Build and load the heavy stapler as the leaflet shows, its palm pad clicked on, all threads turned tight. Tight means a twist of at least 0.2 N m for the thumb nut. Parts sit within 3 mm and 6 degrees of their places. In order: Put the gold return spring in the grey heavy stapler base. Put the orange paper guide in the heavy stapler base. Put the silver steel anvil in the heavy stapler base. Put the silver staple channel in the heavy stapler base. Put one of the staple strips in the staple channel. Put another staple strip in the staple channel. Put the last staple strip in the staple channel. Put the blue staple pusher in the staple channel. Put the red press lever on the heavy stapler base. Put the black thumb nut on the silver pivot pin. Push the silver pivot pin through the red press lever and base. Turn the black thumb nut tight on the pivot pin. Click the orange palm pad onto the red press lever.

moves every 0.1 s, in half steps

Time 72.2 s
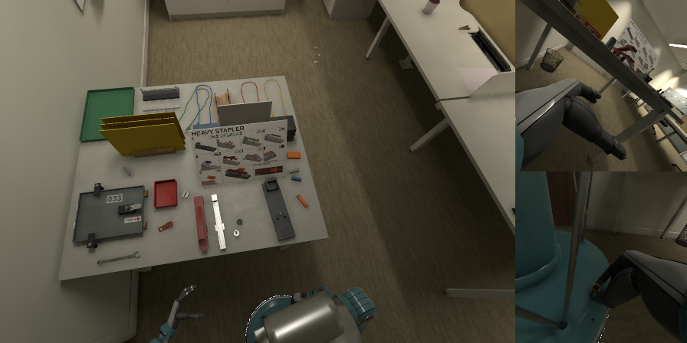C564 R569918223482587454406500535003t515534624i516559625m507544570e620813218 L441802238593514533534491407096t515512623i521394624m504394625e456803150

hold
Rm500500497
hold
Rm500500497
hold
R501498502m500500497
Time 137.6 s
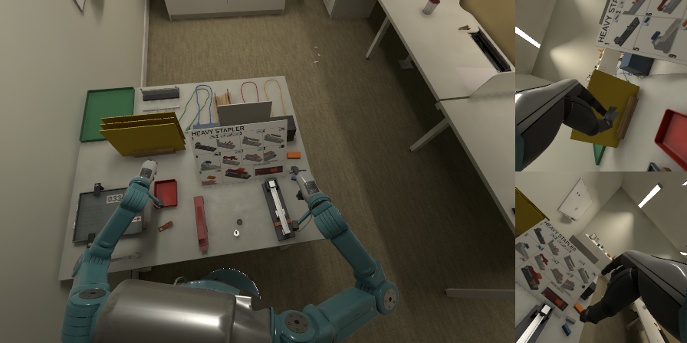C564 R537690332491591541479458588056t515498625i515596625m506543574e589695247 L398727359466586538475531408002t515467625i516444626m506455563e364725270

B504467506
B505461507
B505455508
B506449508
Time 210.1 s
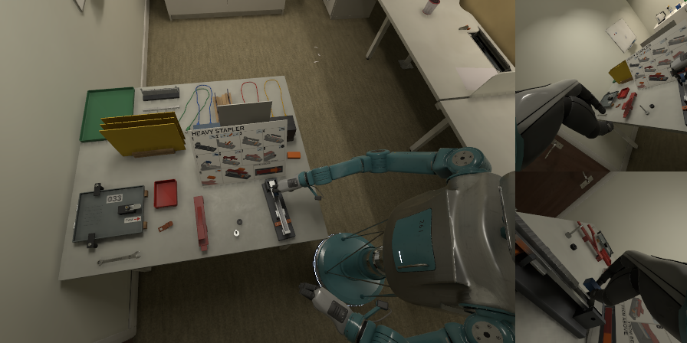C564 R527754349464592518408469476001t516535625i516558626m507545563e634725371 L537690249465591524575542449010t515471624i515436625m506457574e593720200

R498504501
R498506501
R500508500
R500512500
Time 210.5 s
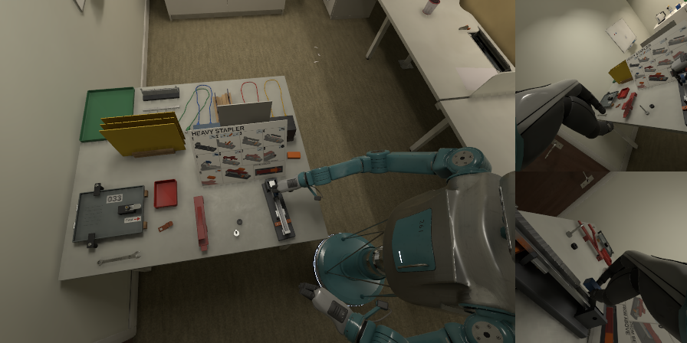C564 R527756350464592518408469476001t516535625i516558626m507545563e634725371 L537690249465591524575542449010t515471624i515436625m506457574e593720200

R499510503
R498508505
R500508504
R501510502
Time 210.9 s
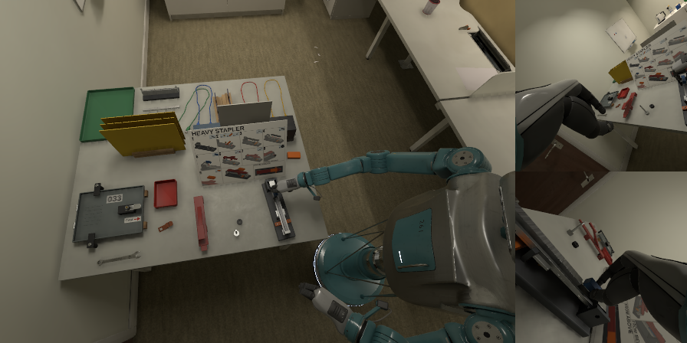C564 R527757350464592518408469476001t516535625i516558626m507545563e634725371 L537690249465591524575542449010t515471624i515436625m506457574e593720200

R500512500
R500512500
R502510499
R504508500499500498500
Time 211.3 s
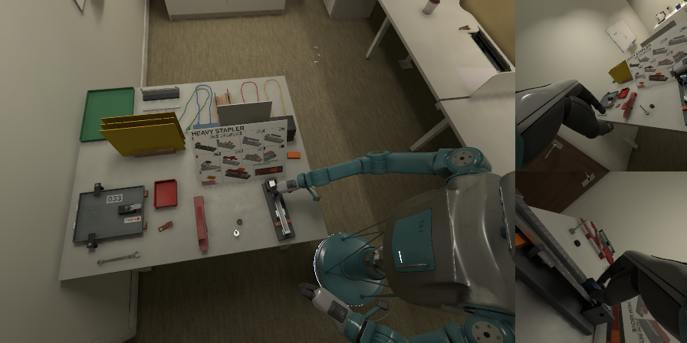C564 R527760350465592518408469476001t516535625i516558626m507545563e635726371 L537690249465591524575542449010t515471624i515436625m506457574e593720200

R503504501501500493500
R501500502504500483500t502512496
R493500499508500473500
R490502498509500466500
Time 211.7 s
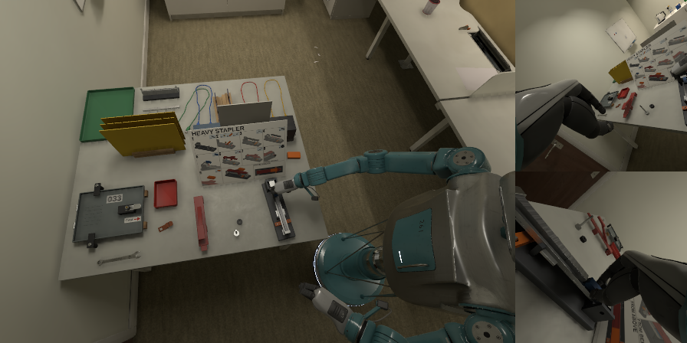C564 R527761350479595521404484475001t516536624i516558626m507545563e630723370 L537690249465591524575542449010t515471624i515436625m506457574e593720200

R490502498508500468500
R490502498507500475500
R492504497504500485500
R497506497
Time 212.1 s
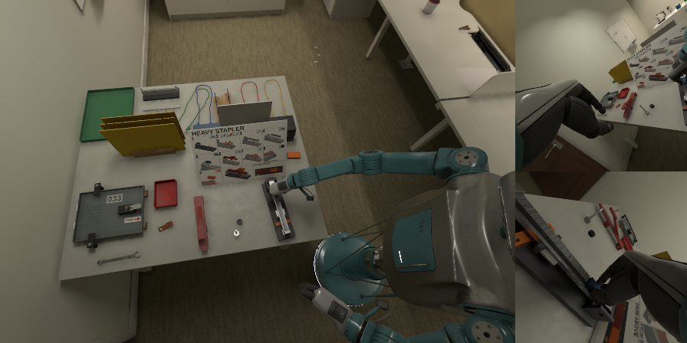C564 R526761350494597525403500475001t516535624i516558626m507545563e621716366 L537690249465591524575542449010t515471624i515436625m506457574e593720200

hold
R501504502
hold
hold
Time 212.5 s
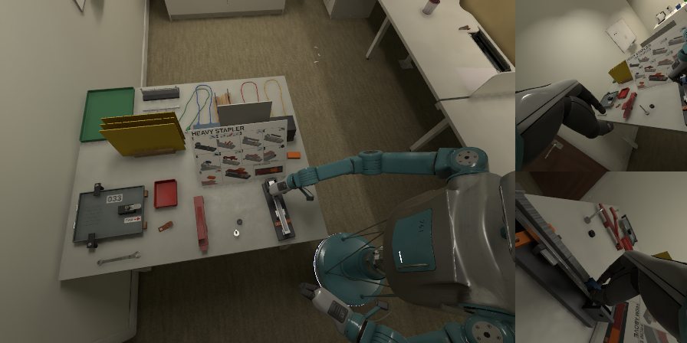C564 R526761350494597525403500475001t516535624i516558626m507545563e621716366 L537690249465591524575542449010t515471624i515436625m506457574e593720200

hold
Rt502509497i501491497
Rt500503499i500497499
Rt500499500i500501500
Rt500499500i500502500
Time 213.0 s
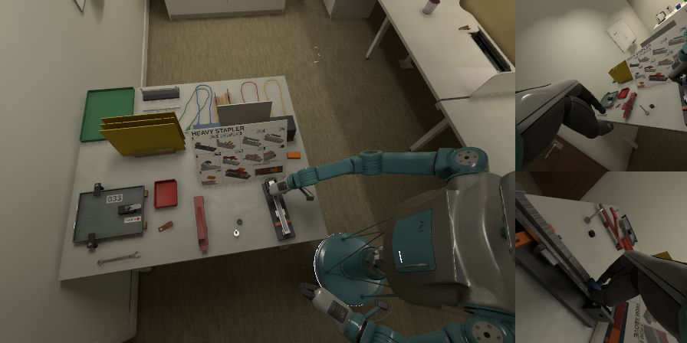C564 R526761350494597525403500474003t516534625i516558626m507545563e621716366 L537690249465591524575542449010t515471624i515436625m506457574e593720200

Rt500499500i500502500
Rt500498500i500503500
Rt500495500i499506500m500500502
Rt500495499i499507500
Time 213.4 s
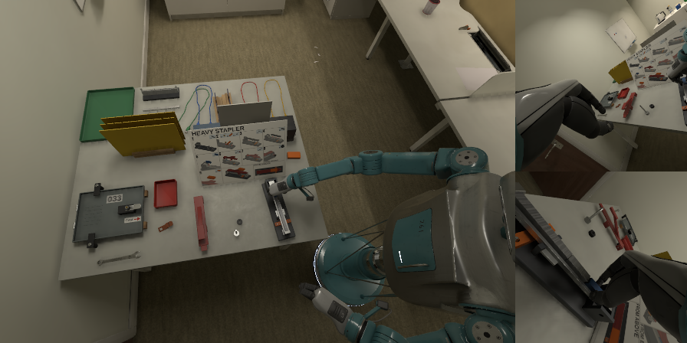C564 R526762350494597525403500475007t515532625i516561625m507545563e621716366 L537690249465591524575542449010t515471624i515436625m506457574e593720200

Rt500495499i499506500m500499507
Rt500498500i500502500m500499504
Rt500500501i500499500m500499507
Rm500500505
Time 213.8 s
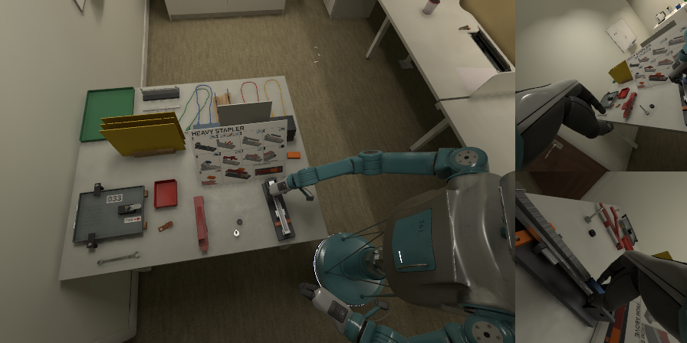C564 R526762350494597525403500475013t515527624i515566625m507543569e621716366 L537690249465591524575542449010t515471624i515436625m506457574e593720200

Rt500501500m500500505
hold
hold
R500482500
